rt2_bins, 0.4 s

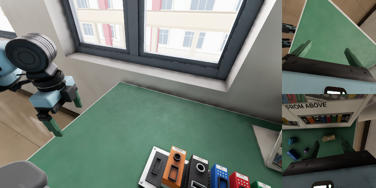R 510 -610 55, 20 4 -98, 18 -98 0, 66. L 365 359 143, 1 -1 -100, 93 36 0, 110. Base. Camera 220 37 437, 73 34 -60, 42 -91 0

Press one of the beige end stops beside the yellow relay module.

0 131 128 112 128 128 128 101 128 128 128 128 128 128 1 128 128 128
